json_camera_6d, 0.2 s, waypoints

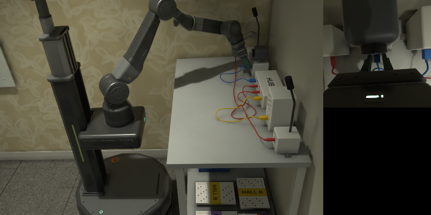R 447 -220 1686, 50 74 46, -7 57 -82, 30. Base. Camera 843, -9 -83 -55
{"arm": {"position": [0.447, -0.220, 1.686], "rotation": [0.865, -0.373, -0.336, -0.074, 0.566, -0.821], "gripper": 0.030}, "base": [0.000, 0.000, 0.000]}

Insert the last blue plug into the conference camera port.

{"arm": {"position": [0.442, -0.226, 1.682], "rotation": [0.865, -0.372, -0.335, -0.074, 0.566, -0.821], "gripper": 0.030}, "base": [0.000, 0.000, 0.000]}
